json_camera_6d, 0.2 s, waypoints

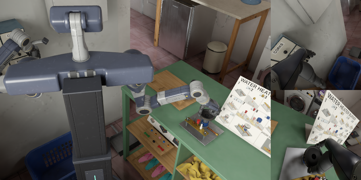R 405 136 1417, -5 75 65, 99 -6 14, 78, tips 15 2 125, 23 96 127, 6 93 125, -10 43 56, -22 42 51. L -534 -151 1369, -2 77 63, 18 63 -76, 96, tips 15 12 123, 21 -106 124, 4 -106 125, -13 -107 122, -28 -102 104. Base. Camera 1102, 2 -77 -64
{"right": {"position": [0.405, 0.136, 1.417], "rotation": [-0.149, -0.653, 0.742, 0.988, -0.062, 0.144], "gripper": 0.078, "thumb": [0.015, 0.002, 0.125], "index": [0.023, 0.096, 0.127], "middle": [0.006, 0.093, 0.125], "ring": [-0.010, 0.043, 0.056], "little": [-0.022, 0.042, 0.051]}, "left": {"position": [-0.534, -0.151, 1.369], "rotation": [0.984, -0.097, 0.147, 0.175, 0.626, -0.760], "gripper": 0.096, "thumb": [0.015, 0.012, 0.123], "index": [0.021, -0.106, 0.124], "middle": [0.004, -0.106, 0.125], "ring": [-0.013, -0.107, 0.122], "little": [-0.028, -0.102, 0.104]}, "base": [0.000, 0.000, 0.000]}

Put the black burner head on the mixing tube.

{"right": {"position": [0.406, 0.138, 1.419], "rotation": [-0.150, -0.658, 0.738, 0.988, -0.082, 0.128], "gripper": 0.063, "thumb": [0.016, 0.031, 0.123], "index": [0.022, 0.089, 0.128], "middle": [0.006, 0.078, 0.124], "ring": [-0.010, 0.044, 0.056], "little": [-0.021, 0.041, 0.052]}, "left": {"position": [-0.534, -0.151, 1.369], "rotation": [0.984, -0.098, 0.146, 0.175, 0.627, -0.759], "gripper": 0.096, "thumb": [0.015, 0.012, 0.123], "index": [0.021, -0.106, 0.124], "middle": [0.004, -0.106, 0.125], "ring": [-0.013, -0.107, 0.122], "little": [-0.028, -0.104, 0.102]}, "base": [0.000, 0.000, 0.000]}
